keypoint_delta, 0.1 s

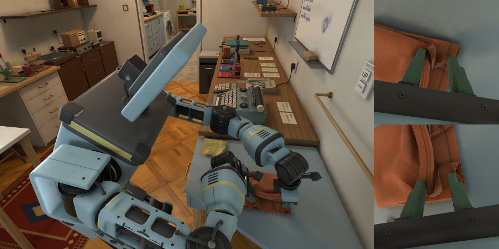R 220 672 539, 56 83 8, -18 21 -96, 35. L 333 674 510, 18 97 17, -19 21 -96, 35. Base. Camera 1459, -2 55 84, 100 4 0

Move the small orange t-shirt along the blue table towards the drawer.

R499499496501499505500501495 L499499496500501495501499505 B500500500
